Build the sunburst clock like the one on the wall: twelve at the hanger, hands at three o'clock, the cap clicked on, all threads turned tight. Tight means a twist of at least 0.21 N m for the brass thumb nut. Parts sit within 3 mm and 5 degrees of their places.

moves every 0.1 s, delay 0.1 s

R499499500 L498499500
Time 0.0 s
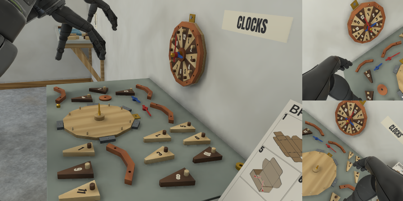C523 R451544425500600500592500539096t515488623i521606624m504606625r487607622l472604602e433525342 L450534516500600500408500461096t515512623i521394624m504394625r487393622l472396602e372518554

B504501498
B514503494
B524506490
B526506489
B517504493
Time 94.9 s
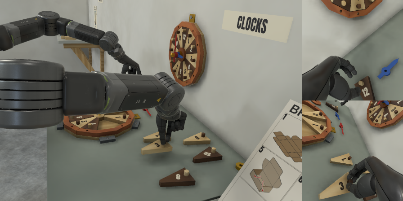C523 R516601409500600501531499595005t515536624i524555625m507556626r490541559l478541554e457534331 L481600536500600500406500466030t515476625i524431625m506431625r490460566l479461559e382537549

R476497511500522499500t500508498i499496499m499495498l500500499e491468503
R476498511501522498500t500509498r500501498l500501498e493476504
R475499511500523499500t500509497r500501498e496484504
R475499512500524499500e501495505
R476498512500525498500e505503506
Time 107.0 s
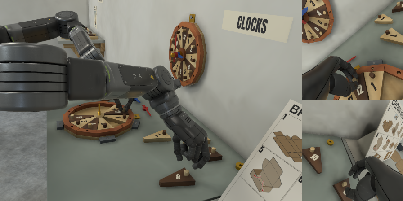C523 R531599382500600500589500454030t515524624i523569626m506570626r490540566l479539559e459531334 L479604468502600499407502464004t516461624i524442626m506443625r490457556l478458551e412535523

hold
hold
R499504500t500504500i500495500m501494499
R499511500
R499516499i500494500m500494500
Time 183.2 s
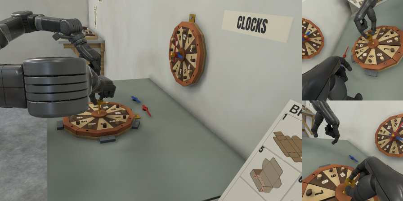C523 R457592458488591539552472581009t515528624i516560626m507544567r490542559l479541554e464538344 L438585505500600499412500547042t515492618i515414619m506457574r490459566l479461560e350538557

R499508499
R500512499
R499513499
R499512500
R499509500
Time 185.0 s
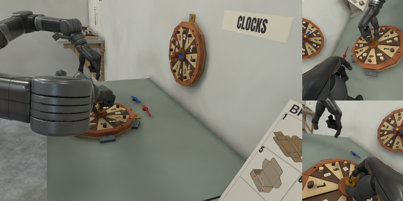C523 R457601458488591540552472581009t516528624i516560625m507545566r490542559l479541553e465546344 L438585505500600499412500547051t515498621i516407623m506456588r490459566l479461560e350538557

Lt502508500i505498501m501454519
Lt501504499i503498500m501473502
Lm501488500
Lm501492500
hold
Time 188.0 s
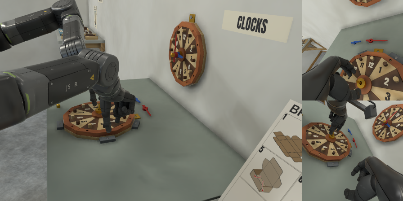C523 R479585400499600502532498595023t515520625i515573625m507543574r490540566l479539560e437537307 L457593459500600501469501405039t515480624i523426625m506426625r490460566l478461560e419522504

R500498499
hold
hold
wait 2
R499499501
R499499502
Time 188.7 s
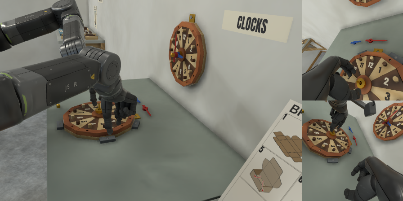C523 R480585398500600500531500595023t515520625i515573625m507543574r490540566l479539560e437538307 L457593459500600500469501405039t515480624i523426625m506426625r490460566l478461560e419522504

R498499502
hold
hold
hold
L499501500
L499503500t500495500i500502500m500502500r500500499l501500499
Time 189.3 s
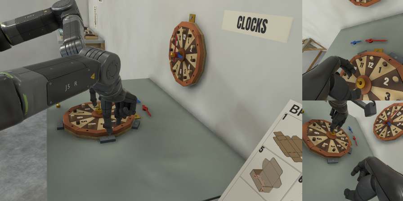C523 R480585398500600500531500595023t515520625i515573625m507543574r490540566l479539560e437537307 L457593459500600500469501405039t515480624i523426625m506426625r490460566l478461560e419522504

L499509500t500498500l501500500
L500513501t500496500
L500516501t500490498i500506499m500505499r500500498l500500498
L500515501499500500500t500499500i500501500m500501500r499500500l499500500
L499512500t500494499i500504500m500503500r500500499l500500499
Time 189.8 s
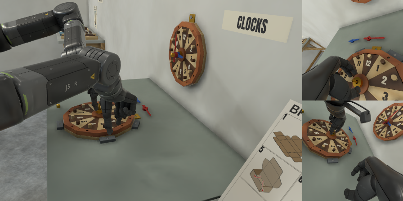C523 R480585398500600500531500595023t515520625i515573625m507543574r490540566l479539560e437537307 L457599459500600500469500405028t515473623i523430625m506429624r490460565l479461559e420525503

L499507500t500506501i500498501m500499501r500500501l500500501
Lt500505501
Lt500506501r500500501
Lt500503500m500499500
Lt500501500
hold
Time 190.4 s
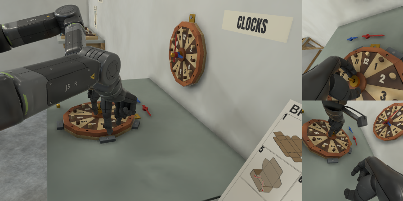C523 R480585398500600500531500595023t515520625i515573625m507543574r490540566l479539560e437537307 L457602459500600500469500405035t515478624i523429626m506429625r490460566l478461559e421528503

Lt500499500
hold
L498499501
hold
hold
L499498501
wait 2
L499499501500501500500t500495500i500506500m500505500
L499499501500502500500
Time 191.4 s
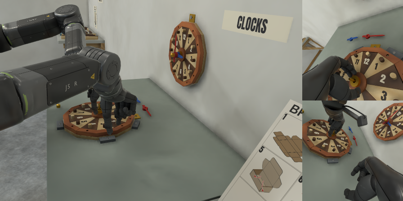C523 R480585398500600500531500595023t515520625i515573625m507543574r490540566l479539560e437537307 L457602459500600500468500405034t515478624i523429626m506429625r490460566l478461559e421528503

Li500506500m500505500
L498500501500503500500t500496500i500506500m500505500
L498500500500511500500t500501500i500501500m500505500
L499499500500523500500t500498499i500503499m500501499
L499499500500539500500t500492498i499505498m500502498r500500499l500500499e487490523
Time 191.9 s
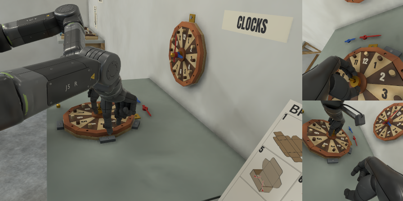C523 R480585398500600500531500595023t515520625i515573625m507543574r490540566l479539560e437537307 L457602459500600500458500409025t515474625i524434626m506435626r490460566l478461559e420527504

L499499500500551500500t501486497i499508498m500505498r500500497l501500497
L499499500500557500500t500490498i499506498m500504499e475493541
L499499500499558500500r500500497
L499499500499558500500r500500497l501500498e468502544
L498499500499557500500t501491498l501500498
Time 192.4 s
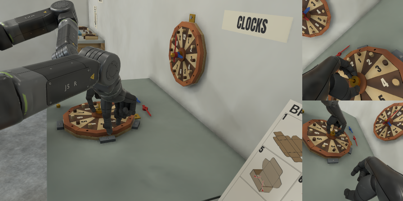C523 R480585398499600500531500595023t515520625i515573625m507543574r490540566l479539560e437537307 L457602459499600500403499476023t515473624i524435625m506435625r490460563l479461557e411524521

L498498500500552499500t501490497i499507498m500504498r500500497l500500498e472500530
L498499500500546500500t501488497i499508498m500505498r500500497l500500498e479491517
L498499500499541500500t501487497m500506498l500500498
L498499500499536500500i499509498r500499497l500499498
L499498500499533500500t501488497i499508498m500505498l500499498
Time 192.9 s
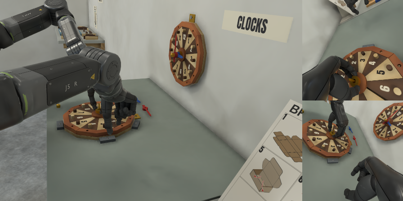C523 R480585398499600500531500595023t515520625i515573625m507543574r490540566l479539560e437537307 L457602459499600501416499554022t515472624i524435625m506435625r490460559l479461553e399523533

L499498500500531500500t501492498i499506498m500504499e499524511
L499499499500533500500r499499499l500499499e501546516
L499499500499537499500t501490497e504560513
R499499501 L499498500499541499500t501490498m500503499r499498499l500499499e509561503
L498498500500546500500e517552491
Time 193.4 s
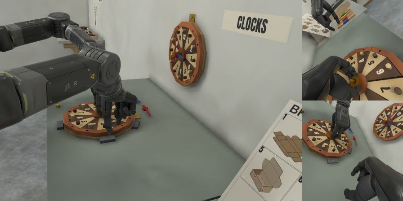C523 R480585399500600500531500595023t515520625i515573625m507543574r490540566l479539560e437537307 L457602459500600500459500591023t516473624i523436625m506436625r490459556l478459551e398537538

L498499500500553500500
L499498500500557500500
L499498500500558500500e533507462
L499498500500553500500t500488497i499507499
L498498500500544499500t500487496i499507498m499504498e525493466
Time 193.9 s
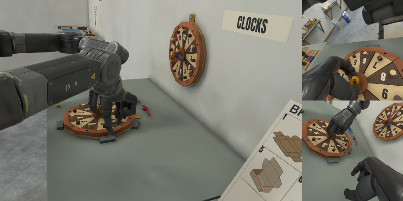C523 R480585398500600500531500595023t515520625i515573625m507543574r490540566l479539560e437537307 L457602459500600500547500588023t516473624i523435625m507436625r490457556l478458551e410554528

L498499500500530499500t499486496i499508498
L499498500501514499500
L499498501501504500500m500503499
hold
hold
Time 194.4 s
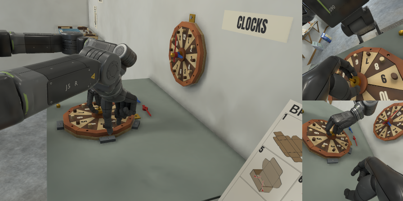C523 R480585399500600500531500595023t515520625i515573625m507543574r490540566l479539560e437537307 L457602459500600499575501566022t516473624i524436625m506437624r490457556l478458551e417553518

L499499501501499499500t500492498i500504499m500501500
Lt500498500i500501500
Lt500501500i500499500m500499500
L499499502500499500500t500501500i500499500m500499500
Lt500502500i500498500m500498500
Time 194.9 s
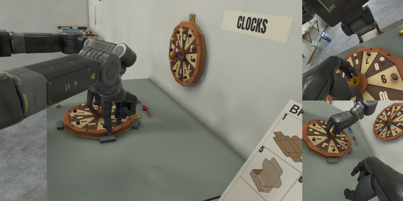C523 R480585398500600500531500595023t515520625i515573625m507543574r490540566l479539560e437537307 L457602459500600500574500567025t515475625i524434626m506436625r490457556l478458551e417552519

L499499502500498500500t500502500i500498500m500497500
L498499502500489500500t500504500i499496500m500496500e495497509
L498499502500477500500t500503500m500496500
L498499501500461499500i500496500r500501502l500501502
L499499501500449499500r500501504l500501503e471496536
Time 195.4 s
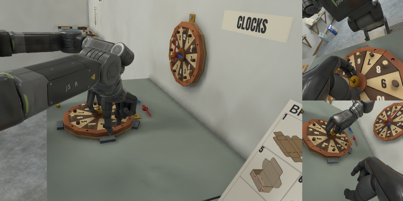C523 R480585398499600500531500595023t515520625i515573625m507543574r490540566l479539560e437537307 L457602460500600500558500581033t515478624i523430626m506431625r490457556l478458551e415552522

L499499501500443500500i500499500r501503505l501502506
L499499501500443500500t500499500m501499501r500501506l500500504e469483531
L498499499499449499500r500500504l500500502e475475522
L499498499499454499500r500499503l500500502e481464513
L499498499499459500500r500500502e488448501
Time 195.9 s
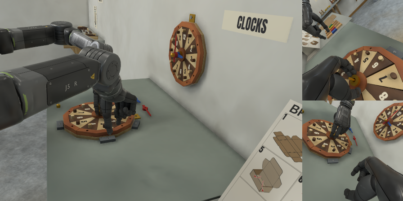C523 R480585398499600500531500595023t515520625i515573625m507543574r490540566l479539560e437538307 L457602460500600501471499596034t515478624i523428626m507429626r490459563l478460556e400546538

L499499500500463500500r500500502
L498498501500467500500l501500501e497454488
L498499500500468500500r500500501l501500501
L499499501500466500500
L499499500500464500500l500500501
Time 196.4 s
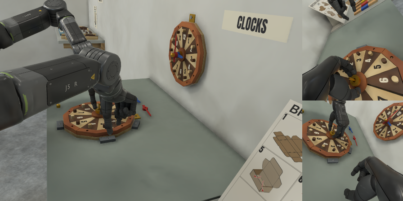C523 R480585398499600500531500595023t515520625i515573625m507543574r490540566l479539560e437537307 L457602460499600501422499562034t515477624i523429626m507429626r490459565l479460558e397524535

L500498501499461499500l500501501
L500498500500457499500
L500499500500449499500e526500474
L500499499500444500500
L499499500500441500500e533497456
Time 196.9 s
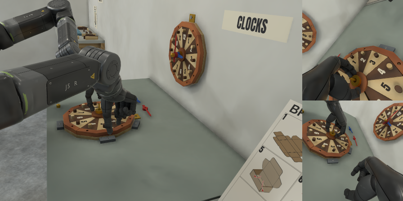C523 R480585399500600500531500595023t515520625i515573625m507543574r490540566l479539560e437537307 L457602460500600500400500492034t515477624i523429626m507429626r490459566l478461559e404524528

L499499500500441500500
L498499501501441500500
L498500501501446501500e523508461
L498500500500455501500
L498500500500469500500
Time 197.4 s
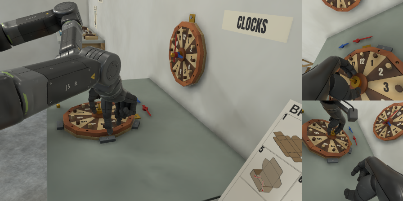C523 R480585398500600500531500595023t515520625i515573625m507543574r490540566l479539560e437537307 L457602460500600500450500413034t515477624i523429626m507429626r490459566l478461559e418525508

L498499501500485500500
hold
hold
hold
L499500499500501500500t500497500i500504500m500504500
L500500498t500495500i500507500m500506500
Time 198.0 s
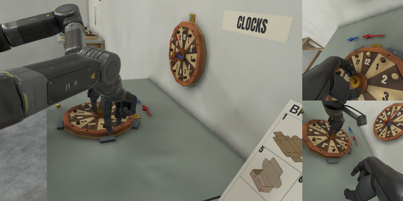C523 R480585399500600500531500595023t515520625i515573625m507543574r490540566l479539560e437537307 L457602460500600500468500405034t515477624i523429626m507429626r490459566l478461559e421527504

L499500498500501500500m500506500
L499500499500503500500t500495500i500507500m500506500
L499500499500512500500t499500500i500502499m500502499
L499500500500523500500t500495499i500504499m499504498
L499500500500539500500t500490497i499506498m499506497r500500497l501499498e488492521
